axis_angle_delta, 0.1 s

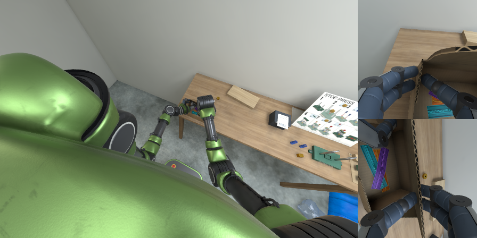R 576 80 197, 74 2 -67, 67 1 74, 0, tips 0 -7 145, 12 7 146, -12 7 147. L 595 210 132, 90 3 -44, 2 -100 -1, 5, tips 0 14 144, 12 -7 144, -12 -9 145. Base. Camera 88 31 919, 38 21 -90, 48 -88 0

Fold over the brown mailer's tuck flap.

right position: -0.1 0.0 0.0; gripper: 0.0; thumb: 0.0 2.0 -1.1; index: 0.0 -1.6 -0.9; middle: 0.0 -2.0 -1.0
left position: -2.4 0.2 1.4; rotation: 0.92 0.05 -0.38 0.1; gripper: 4.1; thumb: 0.0 2.2 0.1; index: 0.0 -2.5 0.2; middle: 0.0 -2.3 0.1
base: 0.0 0.0 0.0
